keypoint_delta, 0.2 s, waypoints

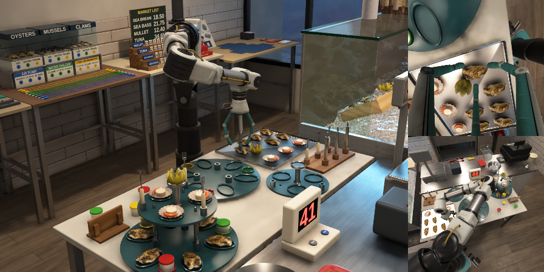R 132 772 1911, 0 100 0, -3 0 100, 66, tips 0 -40 200, 34 19 200, -35 20 200. Base. Camera 820, -1 36 93, 100 2 0

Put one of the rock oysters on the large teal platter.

R501507503498499494501500503t500500500i500500500m500500500 B500500500
